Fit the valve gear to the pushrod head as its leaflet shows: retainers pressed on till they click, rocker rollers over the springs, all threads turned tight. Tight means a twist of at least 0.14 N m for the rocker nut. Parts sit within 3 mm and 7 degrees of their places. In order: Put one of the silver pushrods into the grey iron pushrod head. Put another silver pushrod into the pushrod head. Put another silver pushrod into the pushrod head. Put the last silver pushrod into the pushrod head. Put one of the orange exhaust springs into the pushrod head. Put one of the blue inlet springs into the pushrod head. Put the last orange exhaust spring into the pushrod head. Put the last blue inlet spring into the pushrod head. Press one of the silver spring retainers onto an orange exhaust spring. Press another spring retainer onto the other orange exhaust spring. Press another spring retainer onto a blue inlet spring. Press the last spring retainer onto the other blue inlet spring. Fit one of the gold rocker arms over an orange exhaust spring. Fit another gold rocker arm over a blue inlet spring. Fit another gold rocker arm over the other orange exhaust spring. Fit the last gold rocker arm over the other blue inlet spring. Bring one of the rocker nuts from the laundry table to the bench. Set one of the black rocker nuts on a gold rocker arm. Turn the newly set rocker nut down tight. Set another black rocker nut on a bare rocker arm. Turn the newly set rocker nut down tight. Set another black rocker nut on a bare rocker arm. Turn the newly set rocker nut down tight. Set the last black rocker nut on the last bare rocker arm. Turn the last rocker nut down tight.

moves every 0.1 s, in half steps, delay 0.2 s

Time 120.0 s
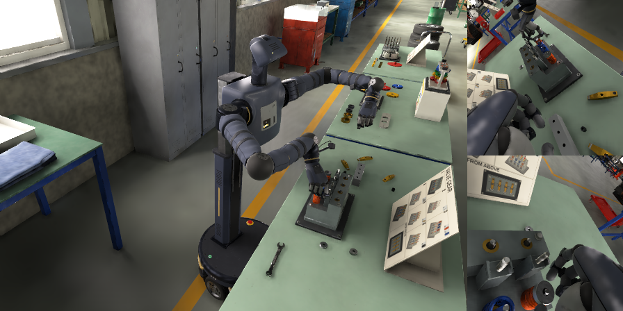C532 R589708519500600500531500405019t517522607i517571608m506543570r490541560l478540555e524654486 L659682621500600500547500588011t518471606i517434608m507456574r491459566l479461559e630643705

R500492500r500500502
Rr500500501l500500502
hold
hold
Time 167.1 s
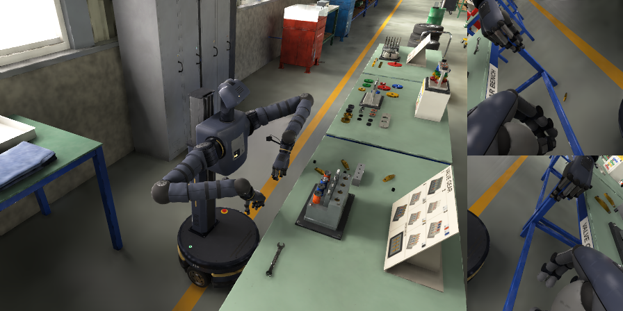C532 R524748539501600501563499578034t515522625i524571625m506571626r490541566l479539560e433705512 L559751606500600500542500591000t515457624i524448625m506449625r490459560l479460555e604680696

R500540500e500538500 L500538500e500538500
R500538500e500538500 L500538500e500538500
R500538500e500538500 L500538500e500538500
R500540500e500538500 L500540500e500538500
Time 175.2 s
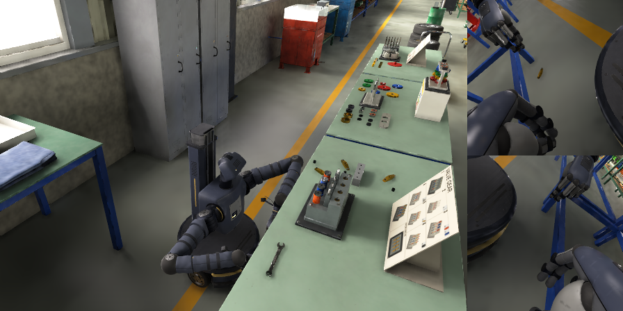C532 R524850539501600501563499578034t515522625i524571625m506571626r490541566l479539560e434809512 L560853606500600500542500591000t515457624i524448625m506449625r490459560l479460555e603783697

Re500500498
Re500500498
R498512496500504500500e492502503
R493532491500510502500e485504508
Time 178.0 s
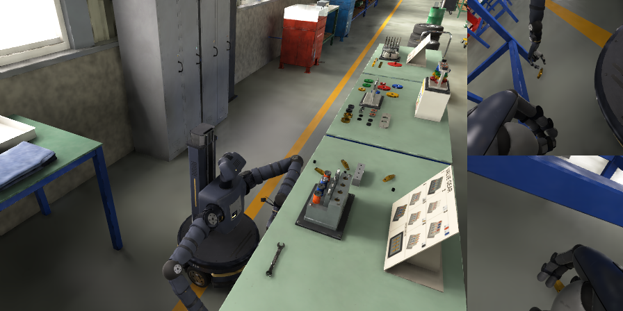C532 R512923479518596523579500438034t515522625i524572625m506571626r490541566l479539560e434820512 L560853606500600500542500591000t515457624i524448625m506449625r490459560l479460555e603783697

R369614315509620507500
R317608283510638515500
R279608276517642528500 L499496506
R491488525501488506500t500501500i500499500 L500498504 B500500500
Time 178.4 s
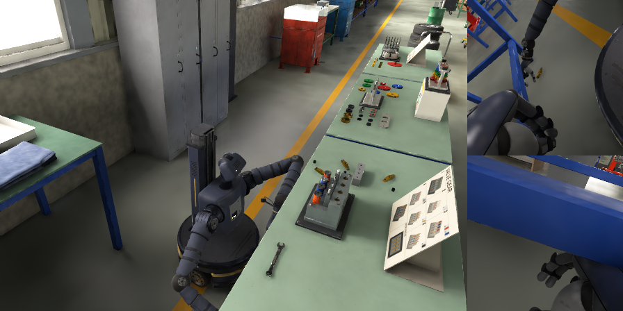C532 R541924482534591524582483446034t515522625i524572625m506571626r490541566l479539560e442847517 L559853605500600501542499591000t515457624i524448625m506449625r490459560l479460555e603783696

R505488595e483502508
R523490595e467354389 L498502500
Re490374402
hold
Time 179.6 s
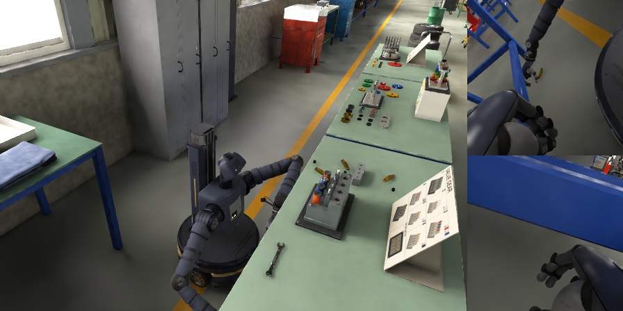C532 R537927484534591524583484446033t515523625i524571625m506571626r490541566l479539560e440853521 L559853606500600500542500591000t515457624i524448625m506449625r490459560l479460555e603783696

R453510490502516504500
R451510486503516506500
R451510486503516506500
R453508488503516506500
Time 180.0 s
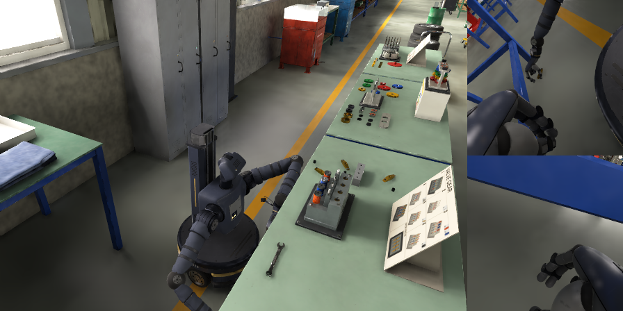C532 R528930482533592522577487438033t515523625i524571625m506571626r490541566l479539560e435849521 L559853606500600500542500591000t515457624i524448625m506449625r490459560l479460555e603783696

R463506491502514504500
R481502494
hold
R500500500
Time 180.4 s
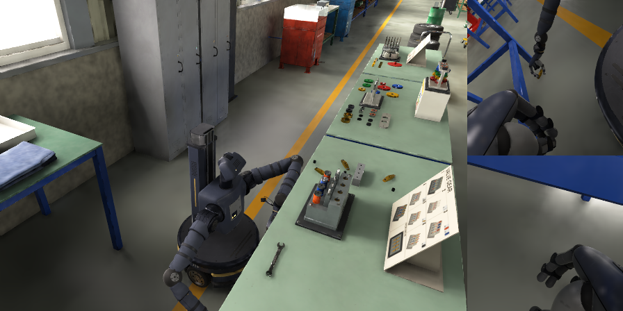C532 R519932480532593520570491429033t515523625i524571625m506571626r490541566l479539560e432843520 L559853606500600500542500591000t515457624i524448625m506449625r490459560l479460555e603783696

hold
R500500496502502502500
R496504483502508502500
R493506471502514502500
R492510465502516504500
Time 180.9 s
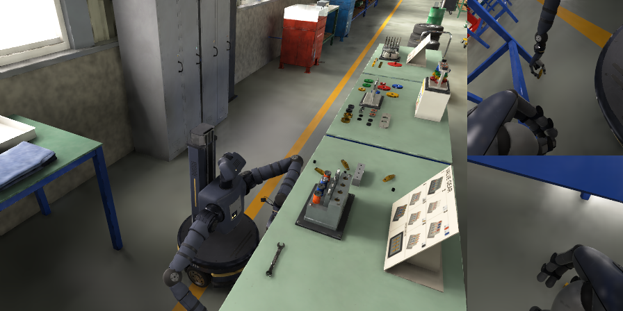C532 R518932479531593520570492429033t515523625i524571625m506571626r490541566l479539560e432842519 L559853606500600500542500591000t515457624i524448625m506449625r490459560l479460555e603783696

R491508459502518504500
R491510459504518502500e526490485
R491510459502518504500e528488483
R491510459502518504500e528492485
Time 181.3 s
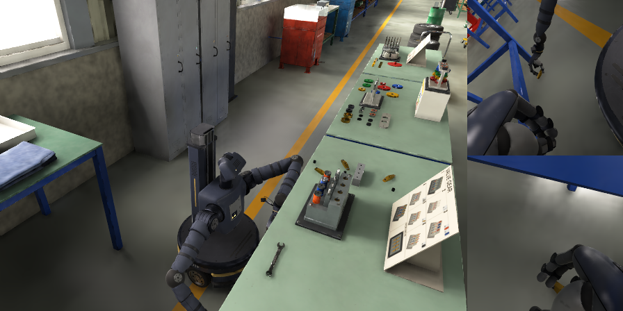C532 R517934472531593518561495421033t515523625i524571625m506571626r490541566l479539560e436840517 L559853606500600500542500591000t515457624i524448625m506449625r490459560l479460555e603783696

R489510456502518502500e525498489
R489510456504518502500
R491510459503518504500
R492510465502516504500
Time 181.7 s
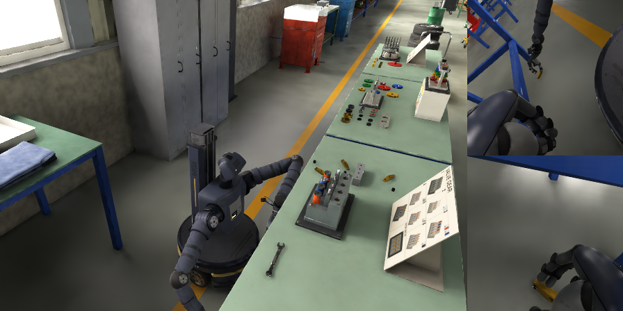C532 R515936463532594516550498413033t515523625i524571625m506571626r490541566l479539560e442839514 L559853606500600500542500591000t515457624i524448625m506449625r490459560l479460555e603783696

R493506471500512502500
R496504485
R500502496500502500500
R500500498
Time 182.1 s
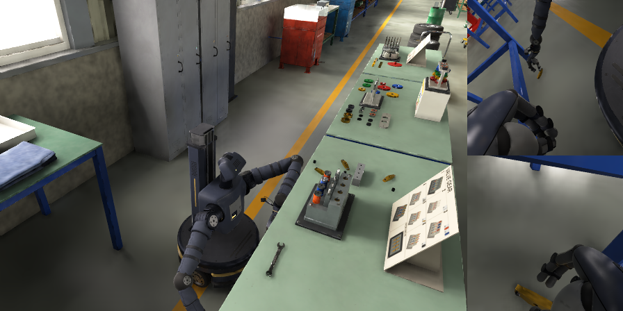C532 R513938455531594514539501408033t515523625i524571625m506571626r490541566l479539560e446841513 L559853606500600500542500591000t515457624i524448625m506449625r490459560l479460555e603783696

hold
hold
R500512498500502500500
R502526496500504500500
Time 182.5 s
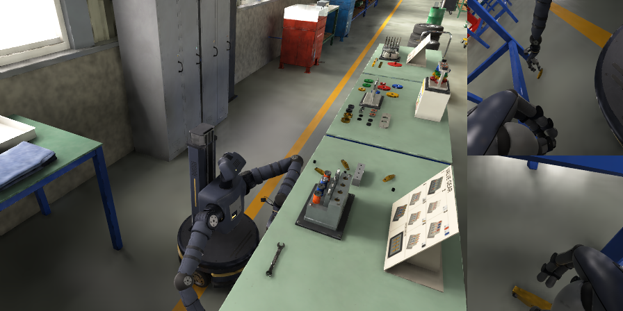C532 R513938454531594514538501408033t515523625i524571625m506571626r490541566l479539560e446841513 L559853606500600500542500591000t515457624i524448625m506449625r490459560l479460555e603783696

R502530496500504500500
R502526496500504500500
R500522496
R500520498
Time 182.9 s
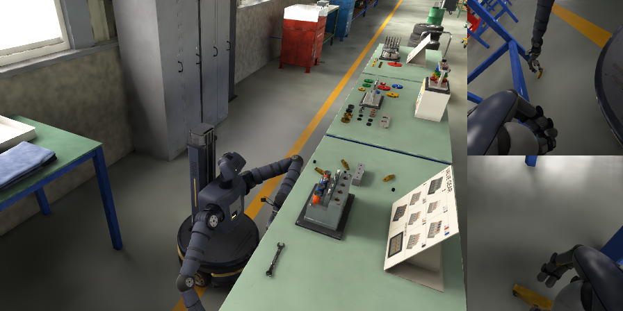C532 R513943454532594513536501407033t515523625i524571625m506571626r490541566l479539560e449845514 L559853606500600500542500591000t515457624i524448625m506449625r490459560l479460555e603783696

R500518498
R500516498
R498516500
R500514500
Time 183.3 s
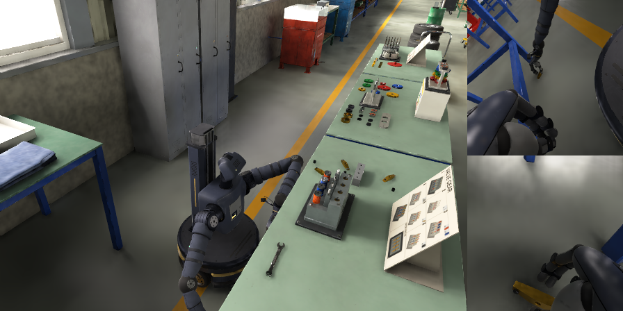C532 R514947453532594513535501406033t515523625i524571625m506571626r490541566l479539560e451851517 L559853606500600500542500591000t515457624i524448625m506449625r490459560l479460555e603783696

R500508500498502500500
Rm500501500
hold
hold
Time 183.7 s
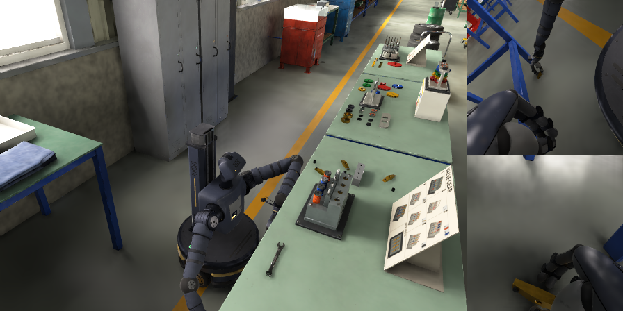C532 R514950453532594512535500406032t515523625i524571625m506570625r490541566l479539560e452854518 L559852606500600500542500591000t515457624i524448625m506449625r490459560l479460555e603783696

R498502502t500506500i500496500m500496501
R500498500
Ri500495500
Rt500505500i500495500m500494500
Rt500505500i500495500m500494500
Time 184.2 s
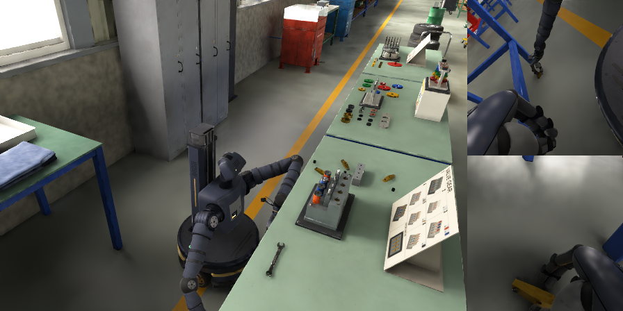C532 R514949453532594511535500406026t515527625i524568625m507568626r490541566l479539560e452854518 L559853606500600500542500591000t515457624i524448625m506449625r490459560l479460555e603783696

Ri500495500m500494499
Rt500505500i500495500m500493499
Rt500505499i500495500m500494499
Rt500505500i500495500m500495500
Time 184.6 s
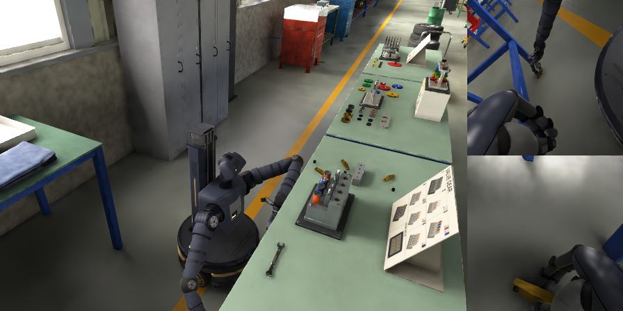C532 R514949453532594512535500406015t515532625i524562625m507563626r490541566l479539560e452854518 L559853606500600500542500591000t515457624i524448625m506449625r490459560l479460555e603783696

R500496500t500502499i500499500m500499500
R502488500500500504500t501510497i499496498m499497498r500500499l500500499
R500480502t502517494i498493497m499493496r500500497l501500497
R495476505500500504500t502521492i498490496m499491495
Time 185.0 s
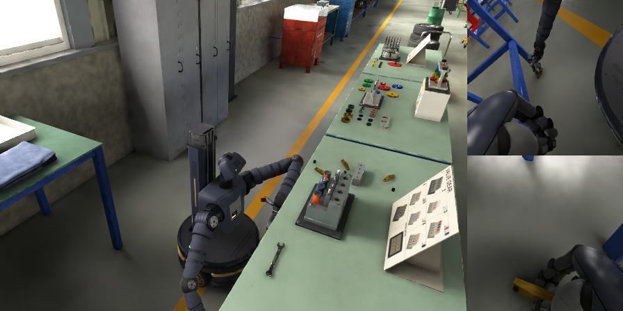C532 R514949453532594512535500406010t515534625i524559626m507558626r490541566l479539560e452853518 L559853606500600500542500591000t515457624i524448625m506449625r490459560l479460555e603783696

R495480509499500506500r500500497
R497478510497500506500r500500497l501500497
R496476518497500508500m499491496
R495472528495498511500r500500497
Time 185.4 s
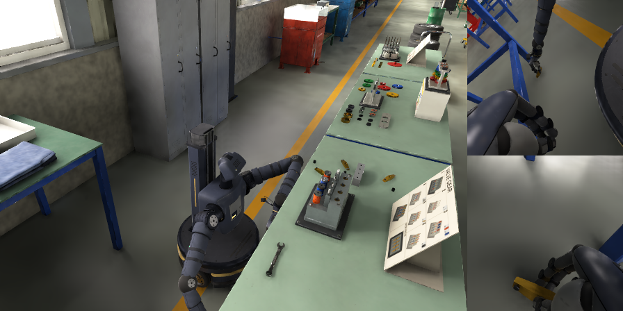C532 R513945454528595512535501406007t515536624i524559625m506558625r490541563l479539557e450846514 L559853606500600500542500591000t515457624i524448625m506449625r490459560l479460555e603783696

R491474539494496513500i498489496r500500497l500500498
R490480549495496511500
R490484553495496511500t502518493m500491496r499501497l500501498
R489484555494496513500
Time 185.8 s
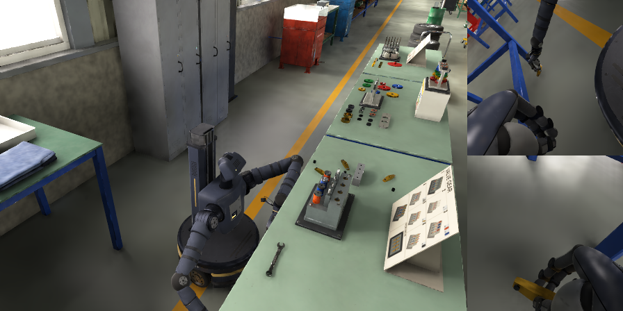C532 R511940460520598508536501407007t515537624i524559625m505558625r491540560l479539554e441845517 L559853606500600500542500591000t515457624i524448625m506449625r490459560l479460555e603783696

R493484558494494513500
R495484560497494512500r500501499l500501499
R500486564497494510500
R504486567497492510500
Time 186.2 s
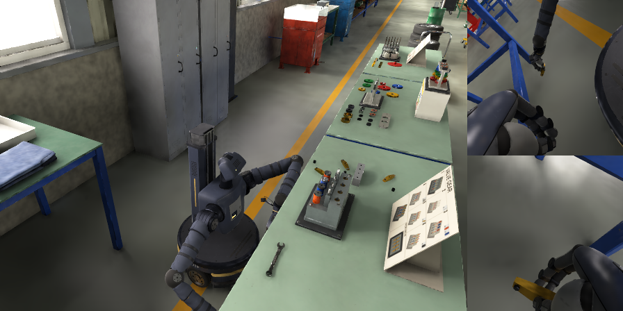C532 R509936472511599504539500408007t515537624i524559625m506558625r490541557l479540552e434841518 L559853606500600500542500591000t515457624i524448625m506449625r490459560l479460555e603783696

R510488570497492508500r500501499l500501499
R514488570497492506500
R519490573500490504500
R523490573500488502500
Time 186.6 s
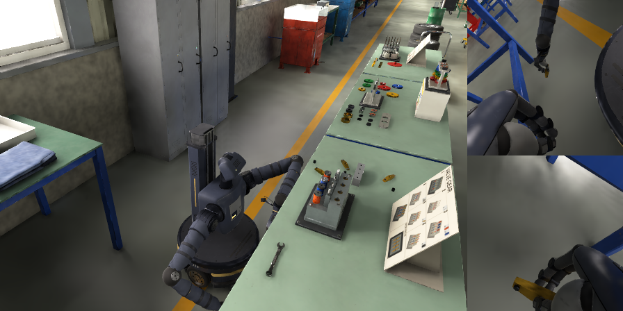C532 R510933487504600501544500410007t515537624i524559625m506558625r490542556l478541551e431839518 L559853606500600500542500591000t515457624i524448625m506449625r490459560l479460555e603783696

R525490576500490502500
R525490576502490502500
R527490574502490502500e509522505
R525490574500490502500e511526507
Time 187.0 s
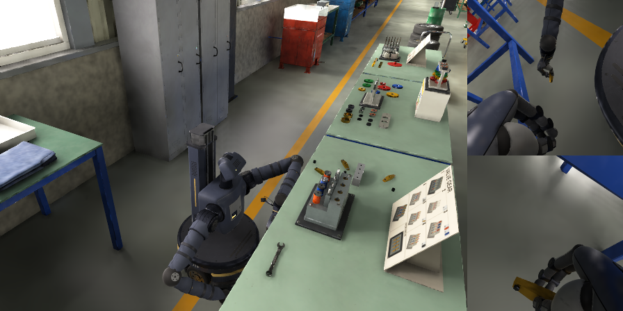C532 R514931503501600501551500414007t515537624i524559625m506558625r490542556l478542551e431842520 L559853606500600500542500591000t515457624i524448625m506449625r490459560l479460555e603783696

R525490574498490500500e511532511
R526490572500490500500
R521492561500490502500
R517492546500492502500
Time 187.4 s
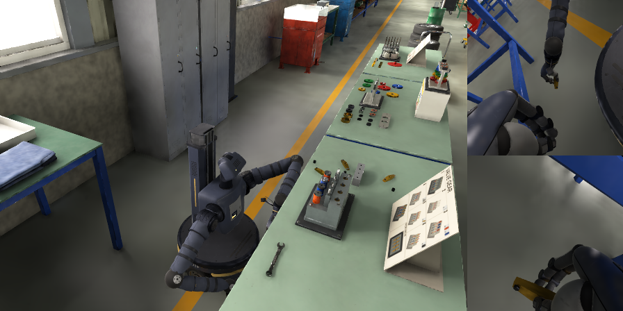C532 R520928520500600500557500418007t515537624i524559625m506558625r490542556l478542551e433848522 L559853606500600500542500591000t515457624i524448625m506449625r490459560l479460555e603783696

R509496525
hold
hold
R500500500
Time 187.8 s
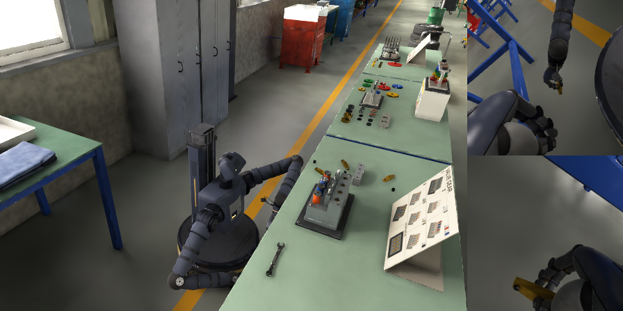C532 R524927530499600500562501421007t515537624i524559625m506558625r490542556l478542551e436853524 L559853606500600500542500591000t515457624i524448625m506449625r490459560l479460555e603783696

R500496500 L500496500
R500490500e500490500 L500490500e500492500
R500484500e500482500 L500484500e500482500
R500478500e500476500 L500478502e500476500
R500472500e500472500 L498472502e500472500
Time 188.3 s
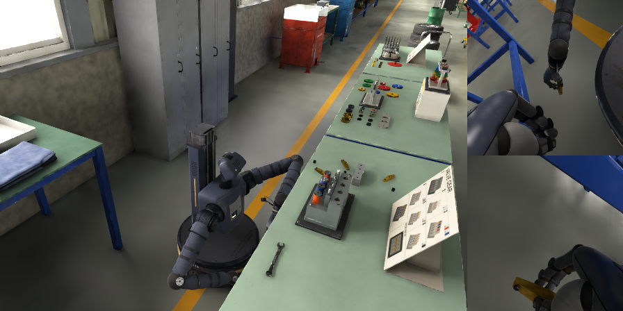C532 R524926530499600500562501421007t515537624i524559625m506558625r490542556l478542551e436852524 L559851606500600500542500591000t515457624i524448625m506449625r490459560l479460555e603782696

R500464500e500466500 L500466500e500466500
R500460500t501517494e500462500 L500462500e500462500
R500456500e500458500 L500456500e500460500
R500450500e498454498 L500450500e500456502
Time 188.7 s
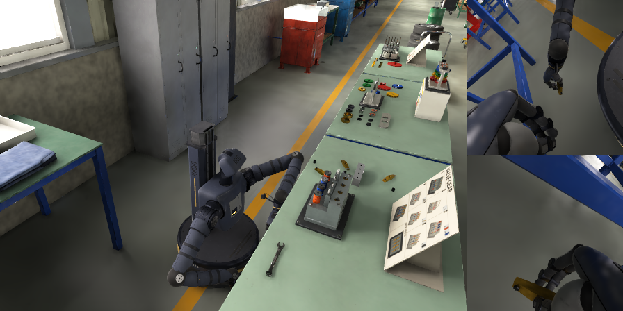C532 R524919530499600500562501421007t515537624i524559625m506558625r490542556l478542551e436846524 L559845606500600500542500591000t515457624i524448625m506449625r490459560l479460555e603775697

R500450500e498454498 L500450500e498456502
R500458500e500458498 L500456500e500458500
R500458500e500458500 L500458500e500460500
R500458500e500458500 L500460500e500458500
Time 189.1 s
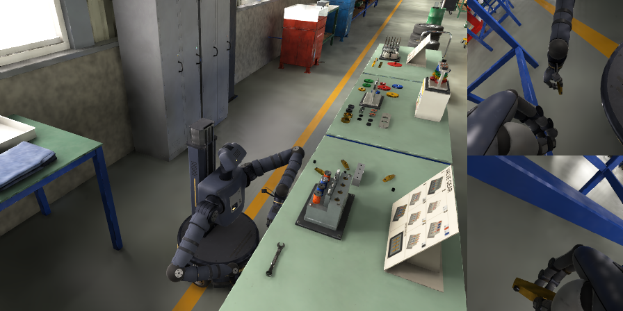C532 R524909530499600500562501421007t515536624i524558625m506558625r490542556l478542551e435836524 L559835606500600500542500591000t515457624i524448625m506449625r490459560l479460555e603766697

R500460500e500460500 L500460500e500458500
R500460500e500460500 L500460500e500460500
R500458500e500458500 L500458500e500460500
R500460500e500458500 L500460500e500460500
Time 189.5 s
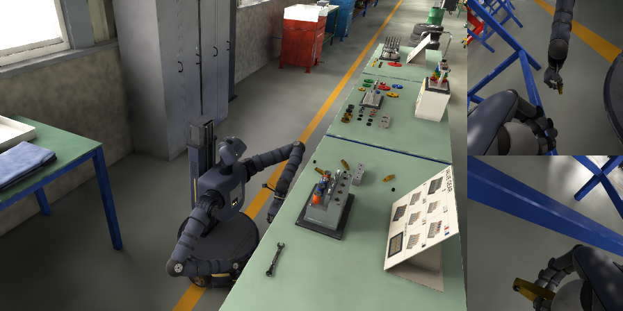C532 R524900530499600500562501421007t515536624i524558625m506558625r490542556l478542551e435827523 L559825606500600500542500591000t515457624i524448625m506449625r490459560l479460555e603757697

R500460500e500460500 L500460500e500458500
R500460500e500460500 L500460500e500460500
R500460500e500460500 L500462500e500460500
R500458500e500460500 L500460500e500460500
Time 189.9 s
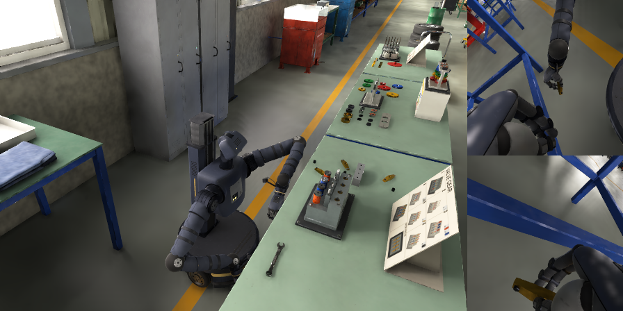C532 R524891530499600500562501421007t515536624i524558625m506558625r490542556l478542551e436818523 L559816606500600500542500591000t515457624i524448625m506449625r490459560l479460555e603747697

R500458500e500460500 L500458500e500460500
R500460500e500460500 L500460500e500460500
R500462500e500460500 L500462500e500460500
R500462500e500460500 L500462500e500460500
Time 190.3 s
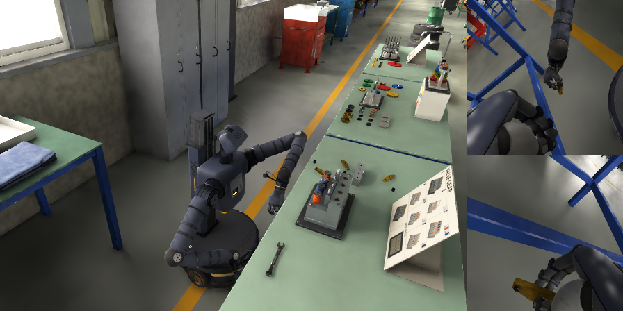C532 R524881530499600500562501421007t515536624i524558625m506558625r490542556l478542551e435809523 L559807606500600500542500591000t515457624i524448625m506449625r490459560l479460555e603739697

R500462500e500460500 L500462502e500460500
R500458500e500458500 L500458500e500460500
R500458500e500460500 L500458500e500460500
R500460500e500462500 L500460500e500460500
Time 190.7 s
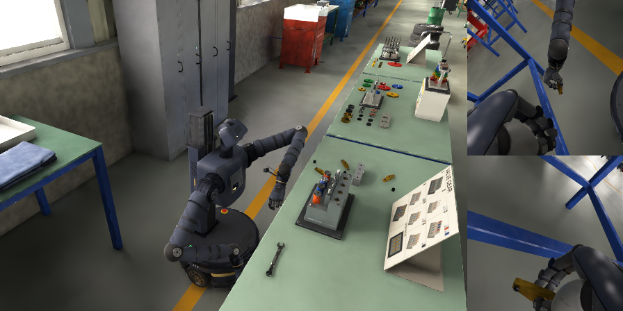C532 R524873530499600500562501421007t515536624i524558625m506558625r490542556l478542551e436800523 L559799606500600500542500591000t515457624i524448625m506449625r490459560l479460555e603730697

R500462502e500462500 L500462500e500462500
R500458500e498460500 L500460500e500462500
R500460500t503517494i498488496e498460500 L500460500e500460500
R500460500e500460500 L500460500e500460500
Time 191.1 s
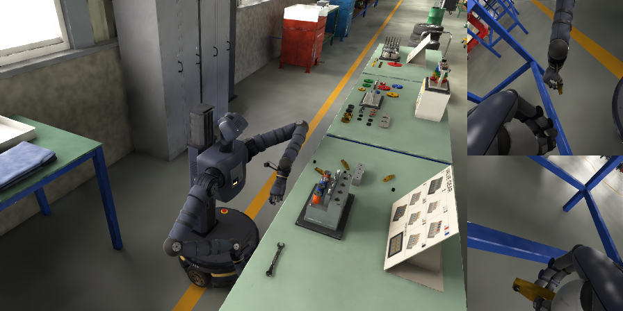C532 R524864530499600500562501421007t515536624i524558625m506558625r490542556l478542551e436791523 L559789606500600500542500591000t515457624i524448625m506449625r490459560l479460555e603721697

R500460500e500460500 L500462500e500460500
R500460500e500460500 L500462500e500460500
R500460500e500460500 L498460500e500460500
R500460500e500460500 L498460500e500462500
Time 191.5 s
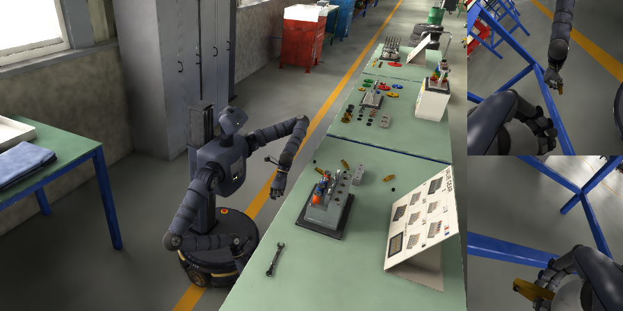C532 R524855530499600500562501421007t515536624i524558625m506558625r490542556l478542551e435782523 L559781606500600500542500591000t515457624i524448625m506449625r490459560l479460555e603712697

R500460500e500460500 L500460502e500462502
R500462500e500460500 L500462502e500460500
R500458500e500460500 L500458500e500458500
R500460500e500460500 L500460500e500460500
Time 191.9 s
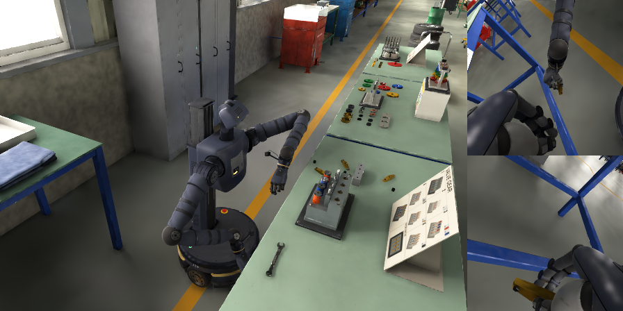C532 R524846530499600500562501421007t515536624i524558625m506558625r490542556l478542551e436773523 L559772606500600500542500591000t515457624i524448625m506449625r490459560l479460555e603703697

R500460500e500460500 L500460500e500460500
R500460500e500460500 L500460500e500460500
R500460502e500460500 L500460500e500460500
R500464502e500462502 L500464500e500462498
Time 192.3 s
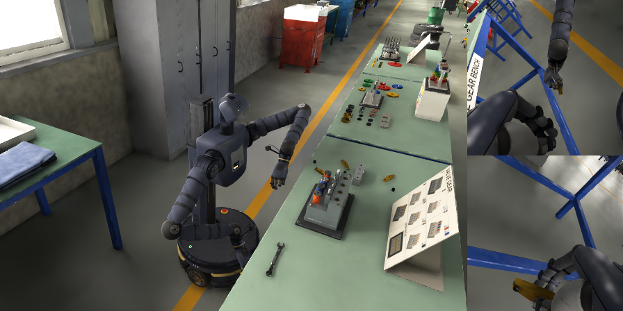C532 R524837530499600500562501421007t515536624i524558625m506558625r490542556l478542551e436765523 L559763606500600500542500591000t515457624i524448625m506449625r490459560l479460555e603694697

R500470500e500464504 L500470500e502464496
R500476500e500472502 L500478500e502470498
R500482500e500482500 L500484500e500480500
R500488500e500490500 L500488500e500490500
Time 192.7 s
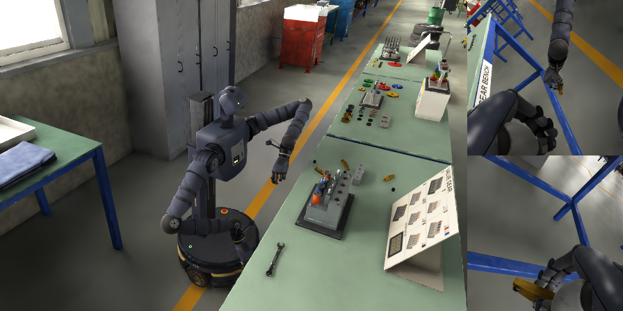C532 R524829530499600500562501421007t515536624i524558625m506558625r490542556l478542551e436755524 L559754606500600500542500591000t515457624i524448625m506449625r490459560l479460555e603684696

hold
R500498500
hold
hold
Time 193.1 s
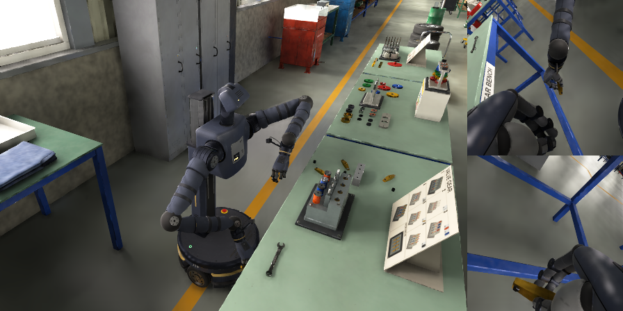C532 R524827530499600500562501421007t515536624i524558625m506558625r490542556l478542551e436753524 L559753606500600500542500591000t515457624i524448625m506449625r490459560l479460555e603683696

hold
R500494500i497488495 L500496500
R500488500e500490500 L500490500e500488500
R500482500e500482500 L500482500e500480500
R500478500e500476500 L500476502e500476500
R500472500e500470500 L500472502e500472500
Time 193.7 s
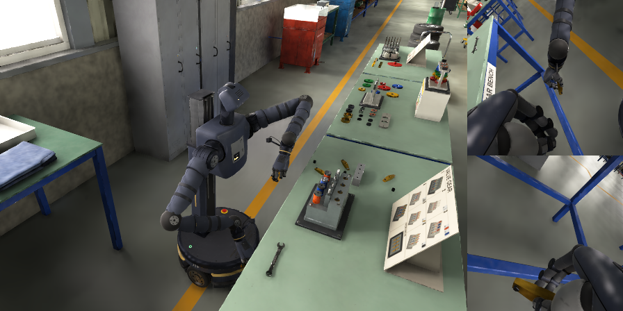C532 R524825530499600500562501421007t515536624i523558625m506558625r490542556l478542551e436753524 L559751606500600500542500591000t515457624i524448625m506449625r490459560l479460555e603682696

R500464500e500464500 L500466500e500464500
R500458500e500460500 L500460500e500460500
R500454500e500456498 L500454500e500458502
R500448500e498454498 L500448500e498456502
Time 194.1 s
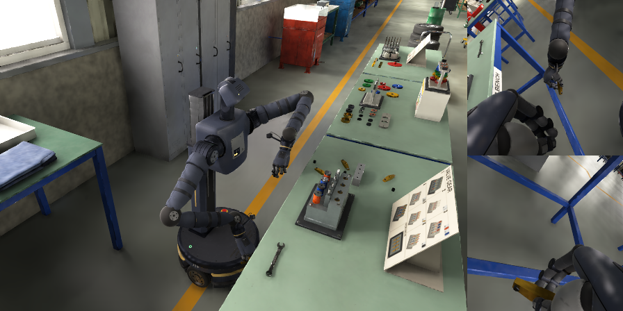C532 R524818530499600500562501421007t515536624i523558625m506557625r490542556l478542551e436746524 L559744606500600500542500591000t515457624i524448625m506449625r490459560l479460555e603675696

R500448500e498454498 L500448500e498456502
R498456502e500458500 L498456500e500458500
R500460502e500458500 L500460500e500460500
R500460500e500458500 L500460500e500458500
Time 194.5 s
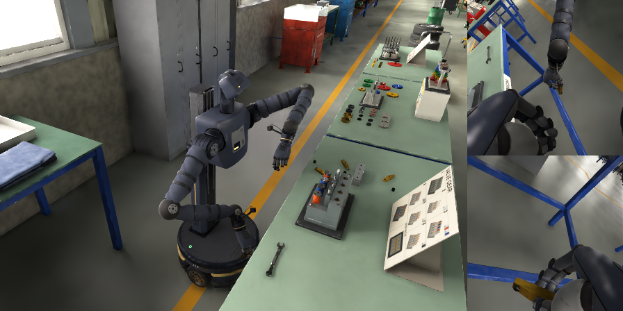C532 R524807530499600500562501421007t515536624i523558625m506557625r490542556l478542551e435736523 L559733606500600500542500591000t515457624i524448625m506449625r490459560l479460555e603665697

R500458498e500458500 L500458500e500458500
R500458500e500458500 L500458500e500460500
R500458500e500458500 L500458500e500458500
R500456500e500458500 L500458502e500458500
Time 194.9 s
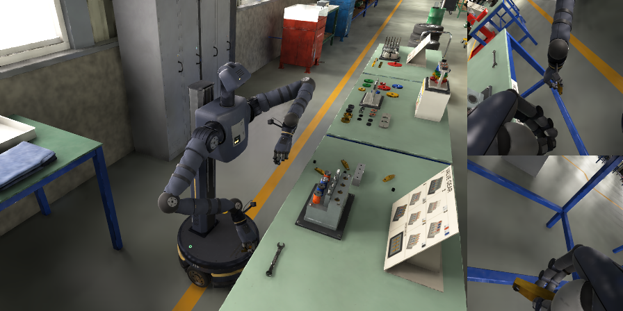C532 R524798530499600500562501421007t515536624i523558625m506557625r490542556l478542551e435727523 L559724606500600500542500591000t515457624i524448625m506449625r490459560l479460555e603656697

R500458500e500458500 L500460502e500458500
R500458502e500458500 L500458500e500458500
R500456500e500458500 L500456500e500458500
R500458500e500458500 L500458500e500458500
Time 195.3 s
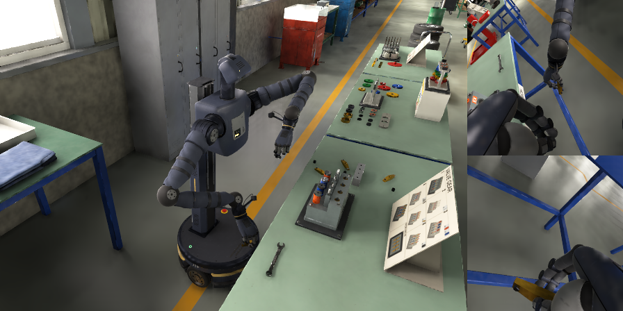C532 R524787530499600500562501421007t515536624i523558625m506557625r490542556l478542551e435715524 L559713606500600500542500591000t515457624i524448625m506449625r490459560l479460555e603645697

R500460500e500458500 L500460500e500458500
R500458500e500458500 L500458500e500458500
R500458500e500458500 L500458500e500458500
R500456500t501518494e500458500 L500456500e500458500
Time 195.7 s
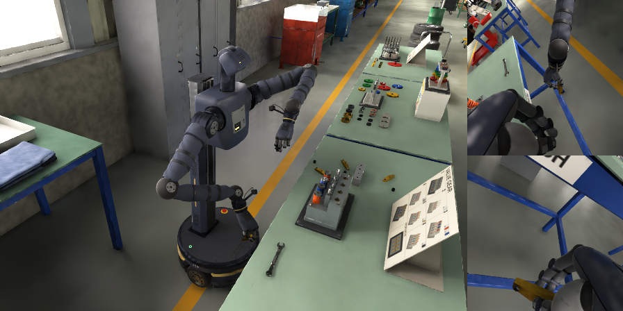C532 R524779530499600500562501421007t515536624i523558625m506557625r490542556l478542551e435708524 L559705606500600500542500591000t515457624i524448625m506449625r490459560l479460555e603637697

R500458500e500458500 L498458500e500458500
R500460502e500460500 L500462500e500460500
R500458500e500460500 L500460500e500460500
R500458500e500460500 L500458500e500460500
